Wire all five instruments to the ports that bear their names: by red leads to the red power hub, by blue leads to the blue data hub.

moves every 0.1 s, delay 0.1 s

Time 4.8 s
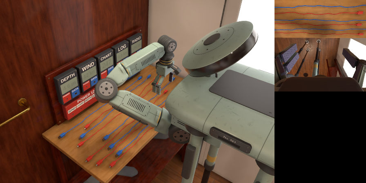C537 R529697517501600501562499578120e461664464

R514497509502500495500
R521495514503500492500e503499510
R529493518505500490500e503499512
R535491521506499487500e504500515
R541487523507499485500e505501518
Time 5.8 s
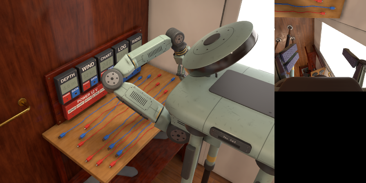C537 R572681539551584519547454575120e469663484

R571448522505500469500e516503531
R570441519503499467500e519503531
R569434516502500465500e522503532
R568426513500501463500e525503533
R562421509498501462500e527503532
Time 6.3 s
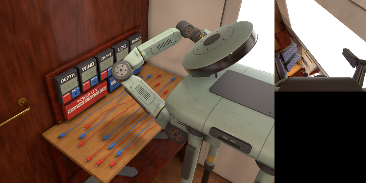C537 R609649549589541522513433573120e481663502

R554418505497502462500e529503530
R546414503495503461500
R538413502493503460500
R530414501492504460500
R520419500491505461500
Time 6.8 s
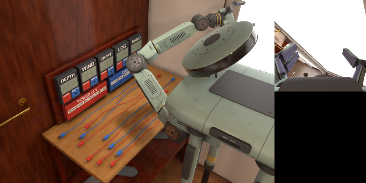C537 R632605551596477516474447581120e498663517

R511423501490506461500
R504430502489507462500e541502520
R498437503488507462500e543501518
R493445503488507464500e543500515
R488454506488507466500e541500512
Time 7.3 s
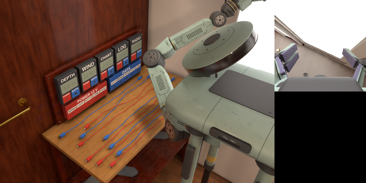C537 R634570552565426517462488592120e520663526

R485463507489507466500e541501509
R485473508489506469500e540501507
R484480508489506470500e539501505
R484487507490506473500e536500503
R486494506491505475500e534500501
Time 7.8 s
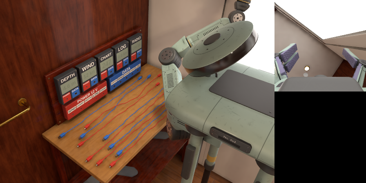C537 R626556556520406528477523594120e539664530

R487498507492505476500e533501500
R489501506493504479500e529500499
R491504505493503482500e525500498
R493506503493503484500e522499497
R494507502495502487500e518500497
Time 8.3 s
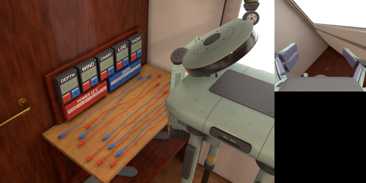C537 R621557559489409541496541591120e553664529

R496506501496501489500e515500497
R496505502497501492500e512500498
R498503501498501495500e507499499
R499502500499500497500
hold
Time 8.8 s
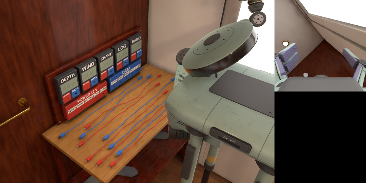C537 R619559559478413545503546589120e558663528

R500500500
hold
hold
R494510504499500500460
R487521508498500499460
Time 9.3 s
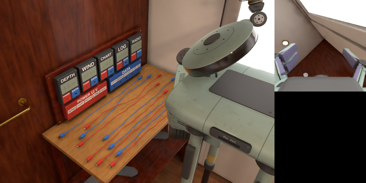C537 R618560560478414545503546589120e558664529

R479533514496501497460
R475538516493501496460
R472543518489501494460
R470545519486501491460
R471545519484501489460e493525506
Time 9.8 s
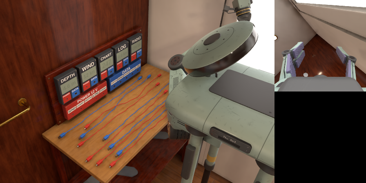C537 R605581568472424559510559580083e548679535

R472545519482501489460
R471546519481502489460
R471546519482502488460
R471546519482501488465
R471547519481501489500
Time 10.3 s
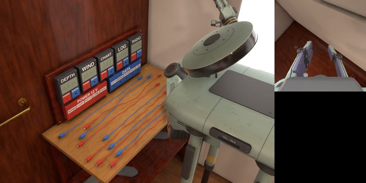C537 R589605578462454580526578557037e545693537

R472546519481502489500
R471547519481502488500
R472546518482501489500
R471547518481501489500
R471547518481501489500
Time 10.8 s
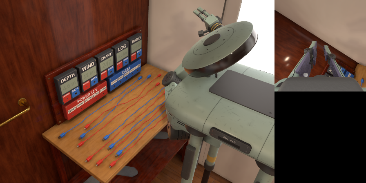C537 R574631588459492591544585527020e543706537

R472545518482502489500
R473545518482502489500
R472546517482501489500e502522496
R472546517481501489500e520529494
R473546517482502489500e533529492
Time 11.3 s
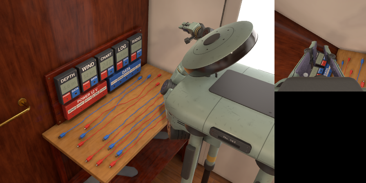C537 R559655597465530589562579498020e545719535

R472547518482502489500e537524491
R471546517482501490500e535514492
R472546517481501490500e532506493
R472547517481501489500e527499495
R472546517482501489500e521494497
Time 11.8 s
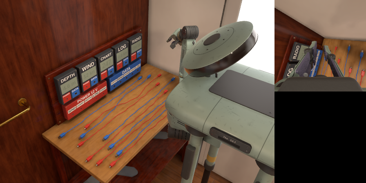C537 R544680606478564574575559471020e561726531

R472546516482501490500e514489500
R472546517482502490500e506484503
R472546517482502490500e499482505
R472544516482501490500e489479508
R472543516482501490500e478480509
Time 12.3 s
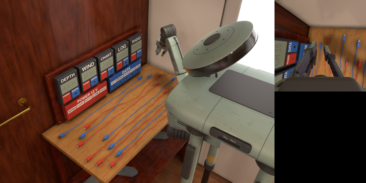C537 R530705615495587548583531453020e563718533

R472544516483501490500e469481510
R472545516484501490500e463483508
R475544514487501492500e464487506
R478542512490501494500e468491503
R483538510494501497500e477499500
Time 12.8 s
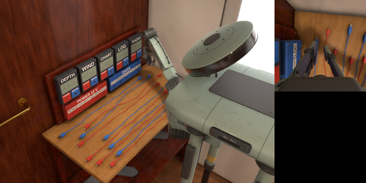C537 R517729622511597522584502446020e545710536

R488533507498500498500e486505501
R493527504
R496521502
R498511501500500501500
R499503501
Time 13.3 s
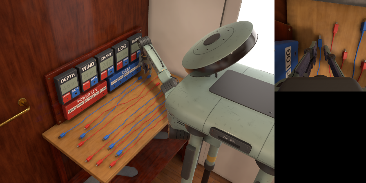C537 R513742624513597520584500446020e542714536

hold
hold
hold
Re506496500
Re512488502
Re514485502
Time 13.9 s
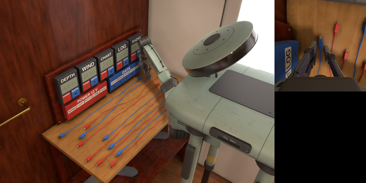C537 R513742625513597520584500446020e544712536

Re514484501
Re511486501
Re510484501
Re511481500
Re510480500
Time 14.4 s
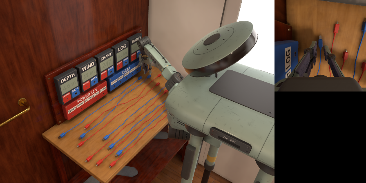C537 R513742625513597520584500446020e550703537

Re507485500
hold
hold
R500501500
hold
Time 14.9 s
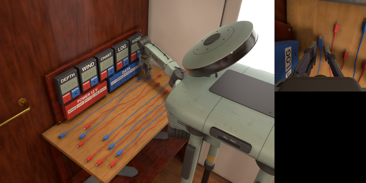C537 R513742625513597520584500446020e552699537

hold
R500509500500499500500
R501517499500498500500
R502520499
R501518500
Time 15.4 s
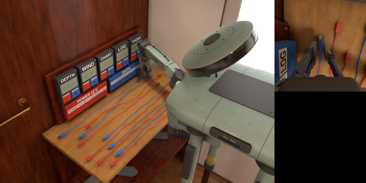C537 R513747624513597520585500447020e553703536

R500515500500499500500
R500511500
R500505500
hold
hold
R500502500500500500480
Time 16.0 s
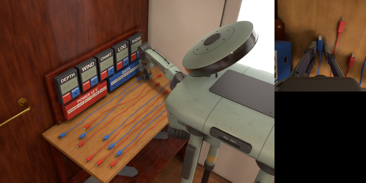C537 R513752624512597521585500448020e554705536

hold
hold
hold
hold
hold
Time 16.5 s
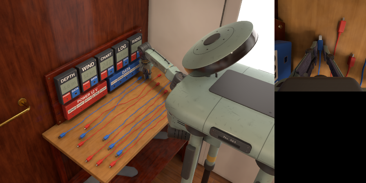C537 R513752625512597521586501448014e554705536

hold
hold
R502495499
R504484498500501499500e504488500
R508478504500502499500
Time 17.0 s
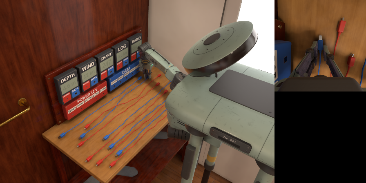C537 R514750624512597521585500448014e555704536

R512483515500503500500
R512496522500504501500
R509510522500503500500
R505516516501502499500
R502516508501501499500
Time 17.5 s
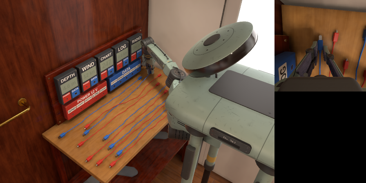C537 R519748632513597519583500444014e543699537

R501512503
hold
hold
hold
R500500500500500500513
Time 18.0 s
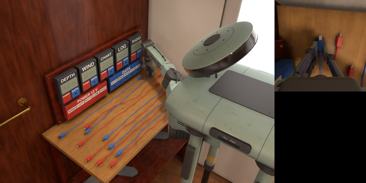C537 R519752634514597520582500443014e542700537

hold
hold
hold
hold
hold
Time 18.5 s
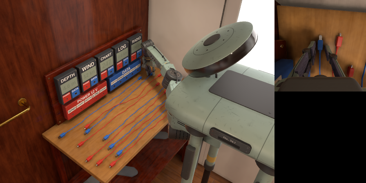C537 R519752634514597520582500443027e542700537

R499494499
R498483496
R497473491500500501500
R497470483501501502500
R488476478502502503500e531497498
R474487475503503505500
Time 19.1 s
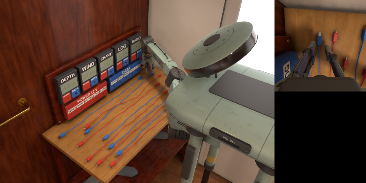C537 R518741628513597521582502442027e553698537

R464496477504504505500
R464502480503504505500
R471506485502502504500
R481510490
R489510494500501501500
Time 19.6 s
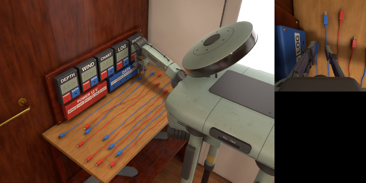C537 R502740618506596527578512439027e556703536

R494506497
hold
hold
hold
R497507503499499500493
R494515506499499499500e490501501
